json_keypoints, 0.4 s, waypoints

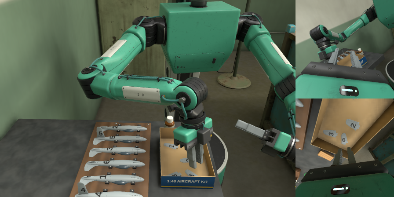R 698 -188 69, 17 11 -98, -54 84 0, 18. L 660 -51 154, -61 -77 17, -69 41 -60, 39. Camera 1199 -401 589, -85 12 -51, 15 99 0
{"right": {"points": [676.8, -201.7, 186.2, 708.2, -204.0, 68.9, 687.4, -171.9, 68.9]}, "left": {"points": [732.9, 41.7, 133.8, 639.3, -38.9, 136.2, 680.0, -63.3, 171.9]}}

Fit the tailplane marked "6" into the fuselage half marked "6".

{"right": {"points": [692.7, -192.4, 130.8, 725.1, -194.2, 13.7, 704.6, -161.9, 13.8]}, "left": {"points": [733.3, 42.0, 133.5, 639.7, -38.7, 135.9, 680.4, -63.0, 171.6]}}
